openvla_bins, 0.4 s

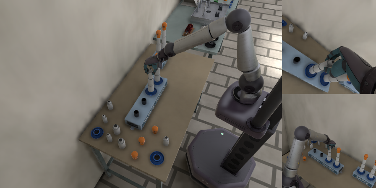R 61 -138 1266, 3 62 79, -91 -31 27, 18, tips 15 28 124, 24 62 126, 5 60 126, -11 43 56, -22 42 51. Base. Camera 1884, -6 -64 -77

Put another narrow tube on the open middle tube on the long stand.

128 129 129 128 128 128 8 127 112 136 129 137 131 128 137 133 128 128 128 128 128 128 128 128 128
